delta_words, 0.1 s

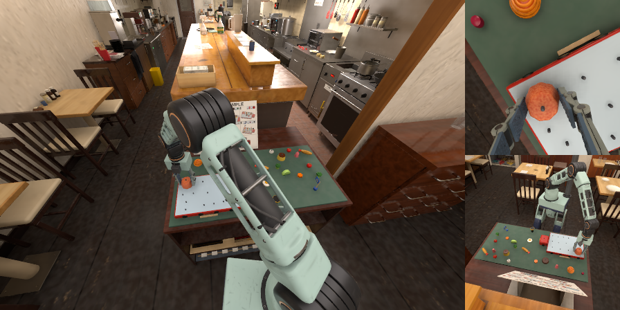R -230 646 451, 0 100 1, 100 0 -7, 56. Base. Camera 706, 0 71 70, 100 0 0

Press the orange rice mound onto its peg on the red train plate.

R right 1 up 3 tipaway 0 close 9 B500500500
